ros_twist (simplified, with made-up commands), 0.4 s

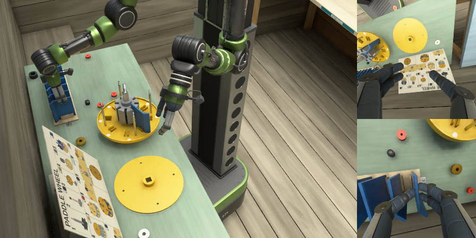R 521 -295 117, -6 16 -99, 33 93 13, 2, tips 0 -9 144, 12 10 146, -12 10 146. L 445 300 391, 26 -23 -94, 64 77 0, 52, tips 0 35 145, 12 -34 146, -12 -34 147. Base. Camera 932 955 1230, -45 -54 -71, -76 65 -1

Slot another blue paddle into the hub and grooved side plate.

right_twist: {linear: {x: 0.004, y: 0.006, z: 0.038}, angular: {x: 0.00, y: 0.00, z: 0.07}}
right_gripper: {position: 0.001}
right_thumb: {thumb_x: 0.000, thumb_y: 0.008, thumb_z: -0.005}
right_index: {index_x: 0.000, index_y: -0.006, index_z: -0.003}
right_middle: {middle_x: 0.000, middle_y: -0.010, middle_z: -0.004}
left_twist: {linear: {x: 0.000, y: 0.000, z: 0.000}, angular: {x: 0.00, y: 0.00, z: 0.00}}
left_gripper: {position: 0.052}
left_thumb: {thumb_x: 0.000, thumb_y: 0.000, thumb_z: 0.000}
left_index: {index_x: 0.000, index_y: 0.000, index_z: 0.000}
left_middle: {middle_x: 0.000, middle_y: 0.000, middle_z: 0.000}
cmd_vel: {linear: {x: 0.000, y: 0.000}, angular: {z: 0.000}}
